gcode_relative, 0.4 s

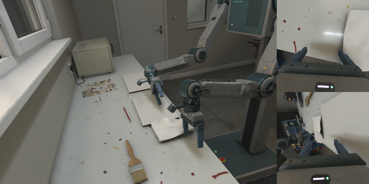R 693 91 78, 0 87 -50, 0 -50 -87, 76. L 661 393 45, 6 25 -97, 0 -97 -25, 108. Camera 949 892 565, -15 -88 -45, -97 22 -11

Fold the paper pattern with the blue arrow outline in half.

T1 G91 G1 X0.0 Y0.1 Z0.0
T2 G91 G1 X0.1 Y-14.9 Z16.9 A11.0 B0.0 C-0.1 S108.4
